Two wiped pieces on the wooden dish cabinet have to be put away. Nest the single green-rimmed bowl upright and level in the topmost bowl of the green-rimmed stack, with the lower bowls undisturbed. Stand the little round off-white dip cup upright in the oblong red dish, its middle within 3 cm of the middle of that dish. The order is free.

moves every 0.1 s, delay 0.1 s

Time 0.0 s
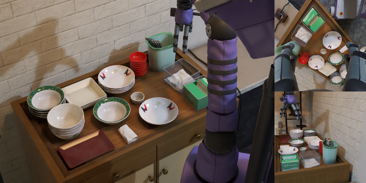C541 R542762630500600500475500403126t518426647i518574647m482574647r482426647e563698550

hold
R496504499499501501500t500506500i500494500m500494500r500506500
R489510498498503502500t500512500i500489500m500489500r500511500
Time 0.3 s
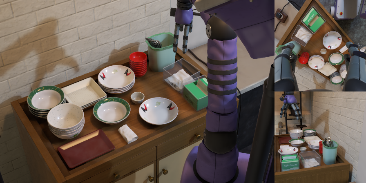C541 R542762630500600500475500403126t518426647i518573647m482573647r482427647e563698550

R482517497496505503500t500511500i500489500m500489500r500511500
R476522496495508504500t500509499i500490499m500490499r500510499
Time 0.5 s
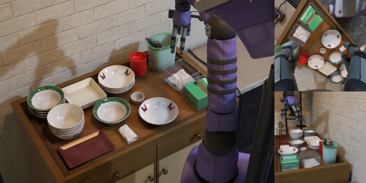C541 R539765630498600498472497404113t518436647i518565647m482565647r482435647e563699551

R474525496493510506500t500506500i500489500m500489500r500511500
R475524495492511507500t500505500i500489500m500489500r500511500
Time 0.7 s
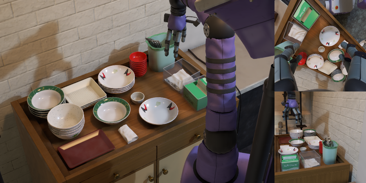C541 R532772628493599492464490407099t518442647i518557647m482557647r482443647e561700555

R477523496492512507500t500505500i500488500m500488500r500512500
R478521496493512506500t500507500i500489500m500489500r500511500
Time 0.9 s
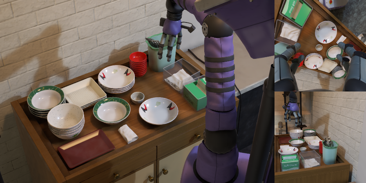C541 R527776627488599488458484411091t518444647i518551647m482551647r482449647e561701556

R479520497493511506500t500508500i500489500m500489500r500511500
R480520497492511507500t500508500i500488500m500488500r500512500
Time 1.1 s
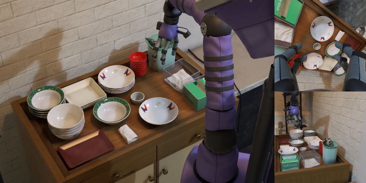C541 R522781626483597484451477416080t518449647i518544647m482544647r482456647e560702559

R480520497492511507500t500509500i500488500m500488500r500512500
R480520496492512507500t500509500i500488500m500488500r500512500
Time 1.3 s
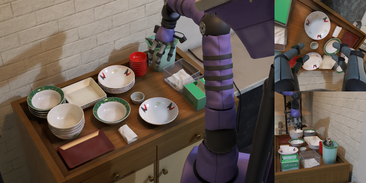C541 R517786625475594478444468424064t518455647i518535647m482535647r482465647e560705564

R480519496493512507500t500509500i500488500m500488500r500512500
R481519497493511507500t500511500i500487500m500487500r500513500
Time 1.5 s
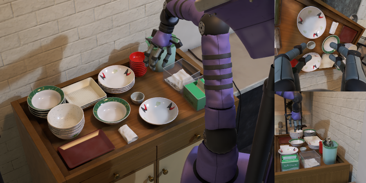C541 R513790625469592476440462429054t518460647i518530647m482530647r482470647e560706565

R481521496492511507500t500512500i500489500m500489500r500511500
R481522496492512507500t500512500i500494500m500494500r500506500
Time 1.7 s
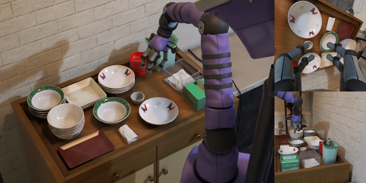C541 R508794624463589474437455437039t518467647i518522647m482522647r482478647e560707567

R480524496493512507500t500512500i500497500m500497500r500503500
R479525496493511507500t500504499i500493498m500493498r500507498
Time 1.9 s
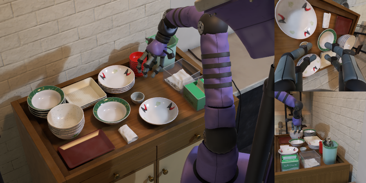C541 R504799623456585472434448446028t518475647i518519647m482519647r482481647e560709570

R479529495492511506500t500511496i500481493m500481493r500519493
R480532495493511506500t500504500i500501500m500501500r500499500
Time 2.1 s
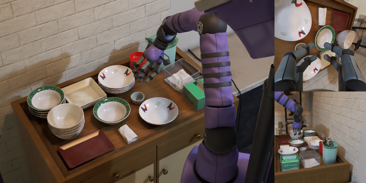C541 R499805622449581471432442455020t518479646i518515646m482515646r482485646e560711573

R482532496495509505500t500506499i500496498m500496498r500504498
R487529497497505503500t500498502i500510503m500510503r500490503
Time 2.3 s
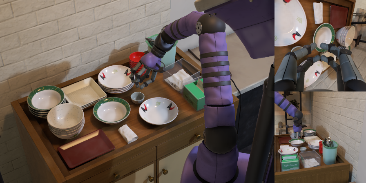C541 R493814621443577472432436465011t518484645i518511645m482511645r482489645e559716579

R491524497498502502500
R494518498t500498501
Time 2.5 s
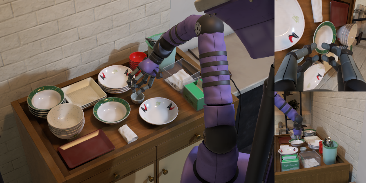C541 R491820620441575471432434467016t518483646i518515646m482515646r482485646e559719582

R497511499
R499504499
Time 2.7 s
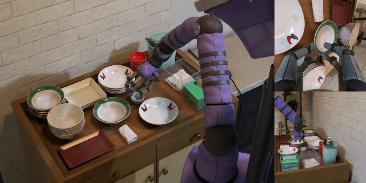C541 R490823620441575471432434468018t518483646i518517646m482517646r482483646e558720584

hold
R501500500
hold
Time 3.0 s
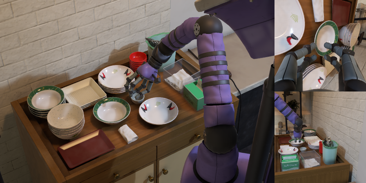C541 R490823620441575471432434467019t518483646i518517646m482518646r482482646e558720584

hold
R497510498
R493520497
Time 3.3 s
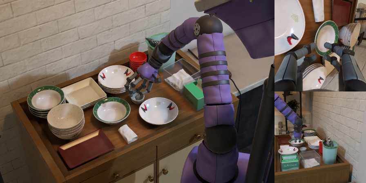C541 R490823620441575471432434467019t518483646i518517646m482518646r482482646e559720584

R489526495
R487527493
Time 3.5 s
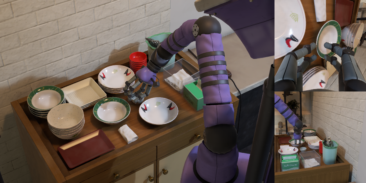C541 R488829619441575471432434467019t518483646i518517646m482518646r482482646e558723586

R487522494
R489515495
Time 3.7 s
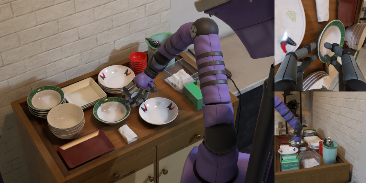C541 R485835617441575471432434468019t518483646i518517646m482518646r482482646e556726589

R494507497
R498502499
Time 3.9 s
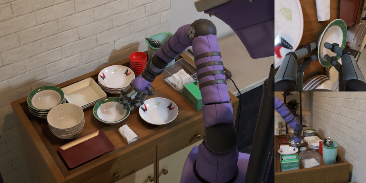C541 R483838616441575471432434468019t518483646i518517646m482518646r482482646e555728590

hold
Rt500502500i500498500m500498500r500502500
Rt500505500i500496500m500495500r500505500
Ri500496500
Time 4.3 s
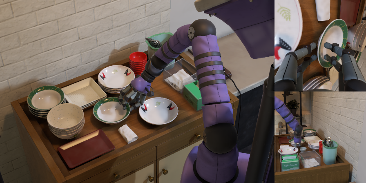C541 R483838616441575471432434467017t518484646i518517646m482517646r482483646e555729591

Rt500505500i500495500m500495500r500505500
Rt500505500i500495500m500495500r500505500
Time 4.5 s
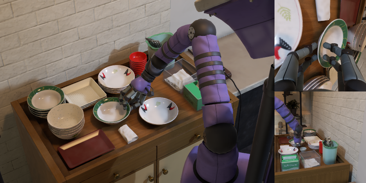C541 R483838616441575471432434467010t518487646i518514646m482513646r482487646e555729590

Rt500505500i500495500m500495500r500505500
Rt500505500i500495500m500495500r500505500
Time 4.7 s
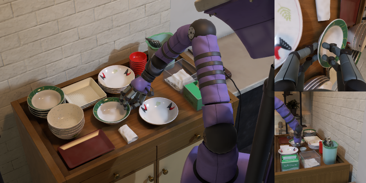C541 R483838616441575471432434467006t518490646i518512646m482511647r482489647e555729590

Rt500505500i500495500m500499500r500505500
Rt500504498i500494497m500493497r500506497
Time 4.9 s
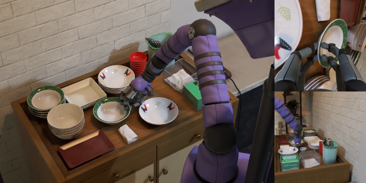C541 R483838616441575471432434467000t518493647i518509647m482510647r482492647e555729590

Rt500514492i500480489m500479489r500519489
Rt500522486i500468479m500467479r500531480
Rt500525484i500465476m500464476r500534477
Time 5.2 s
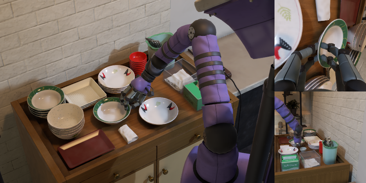C541 R483838616441575471432434467000t518494646i518507646m482507646r482494646e555729590

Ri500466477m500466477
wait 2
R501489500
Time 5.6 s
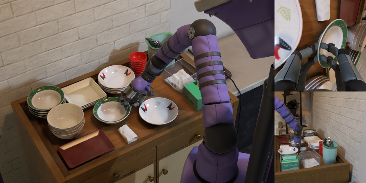C541 R483838616441575471432434467000t519494646i518507645m482507646r482494646e555729591

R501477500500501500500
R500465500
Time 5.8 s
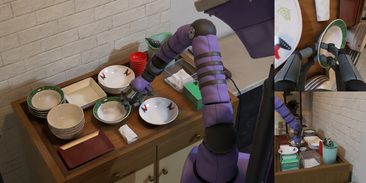C541 R483836616441575471432434467000t519495646i518507645m482507645r482494646e555727590

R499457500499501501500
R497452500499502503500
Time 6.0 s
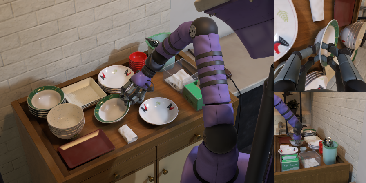C541 R483826616440575472432434468000t519495645i518507646m482507645r482494645e556720583

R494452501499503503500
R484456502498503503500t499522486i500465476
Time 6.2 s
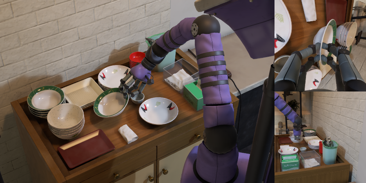C541 R482818616439574473433433469000t519495645i518508646m482507645r482494645e556718581

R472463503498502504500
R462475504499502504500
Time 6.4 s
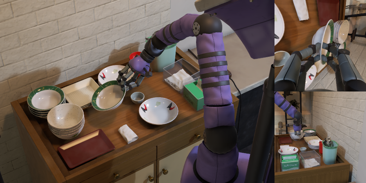C541 R478806617436572473433431472000t519496645i518508646m482507646r482494645e555714576

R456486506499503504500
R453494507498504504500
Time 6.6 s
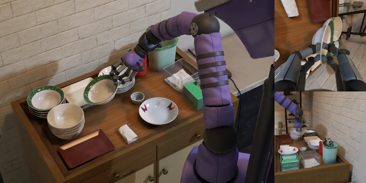C541 R468801618434570474435429474000t519496645i518508646m482507646r482494645e551715577

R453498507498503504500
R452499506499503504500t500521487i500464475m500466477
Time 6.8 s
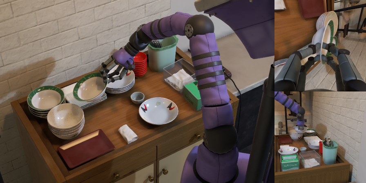C541 R458801619432568474436427477000t519496645i518508646m482507646r482494645e546719580

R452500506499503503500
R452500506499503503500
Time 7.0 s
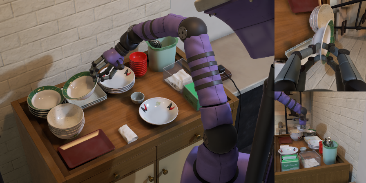C541 R450801620430567475437426478000t519496645i518508646m482507646r482494645e543721581

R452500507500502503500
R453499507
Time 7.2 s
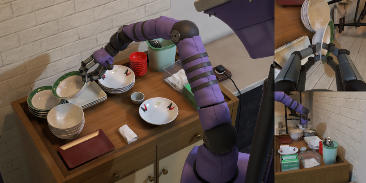C541 R436801622428566476438424480000t519496645i518508646m482507646r482494645e534728584

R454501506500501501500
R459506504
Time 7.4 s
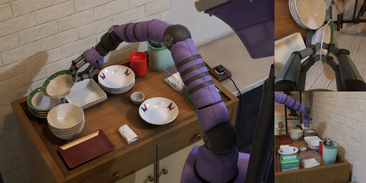C541 R426801624428565476438424480000t519496645i518508646m482507646r482494645e526734585

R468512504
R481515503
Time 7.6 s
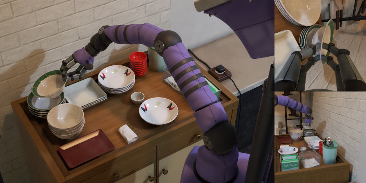C541 R419802624428565476438424480000t519496645i518508646m482507646r482494645e523738585

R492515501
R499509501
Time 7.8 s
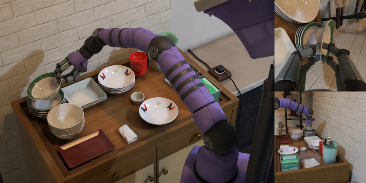C541 R414806625428565476438424481000t519496645i518508646m482507646r482494645e519743586

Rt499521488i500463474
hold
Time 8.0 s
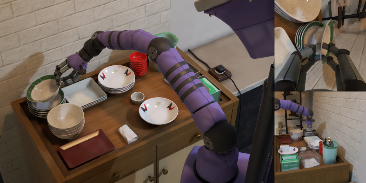C541 R413809625428565477438424481000t519496645i518508646m482507646r482494645e518744586

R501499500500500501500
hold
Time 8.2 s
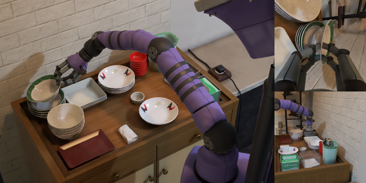C541 R413809625428565477438424481000t519496645i518508646m482507646r482494645e518744586

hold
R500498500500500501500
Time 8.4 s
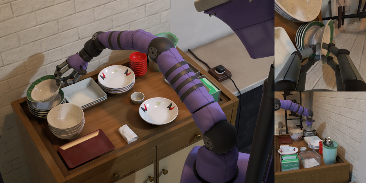C541 R413809625427565477438424480000t519495645i518508646m482507646r482494645e519744587

hold
R500504500499500504500
R501512499499500511500
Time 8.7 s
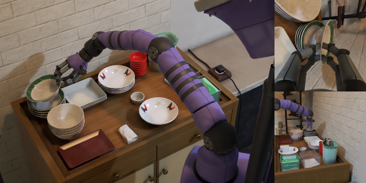C541 R413808625427564477439423480000t519495645i518508646m482507646r482494645e519745587

R502519500499500515500
R502521500499500515500
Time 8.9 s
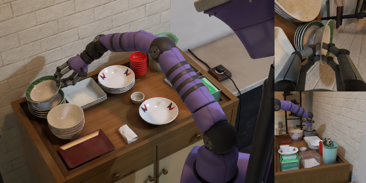C541 R413812625421556476447417481000t519495645i518508646m482507646r482494645e524747592

R501521500499500511500
R501517500500500505500
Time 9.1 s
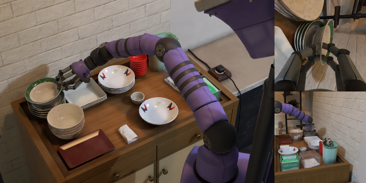C541 R413817625416548476455412482000t519495645i518508646m482507646r482494645e527752596

R500511500t500511495i500479489m500481491r500518491
Rt500499500i500499500m500499500r500501500
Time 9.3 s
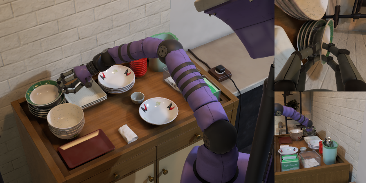C541 R413820625415546476457411482000t519495645i518508646m482507646r482494645e528754597

Ri500501500m500501500r500499500
Rt500499499i500501499m500501499r500499499
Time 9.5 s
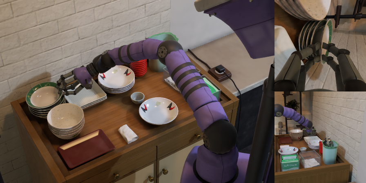C541 R413821625415546476457411481000t519494645i518510647m482509647r482493646e528755597

Rt500499500i500501499m500501499r500499500
Rt500498500i500502499m500502499r500498500
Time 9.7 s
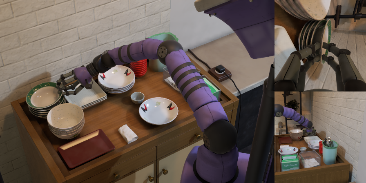C541 R413821625415546476458411482002t519493645i518511647m482510646r482492646e528755597

Rt500494501i500504500m500505500r500494501
Rt500492501r500493500
